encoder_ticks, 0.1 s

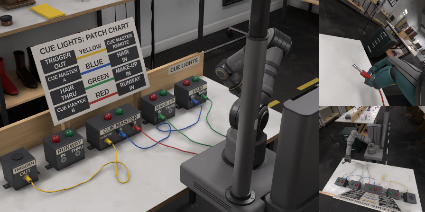R joints 76 46 47 109 113 -77 -23, 295 -301 78, 5 -2 -100, -86 -50 -3, 7, tips 12 30 104, 18 51 106, 4 49 105. Torso joints 578. Base. Camera -754 1072 1120, 65 -56 -51, -65 -76 0
2915,2567,2579,3285,3335,1177,1783,7,12,30,104,18,51,106,4,49,105,578,0,0,2048

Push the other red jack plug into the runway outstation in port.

2887,2512,2633,3417,3324,1204,1827,0,14,46,99,17,38,101,4,45,103,578,0,0,2048
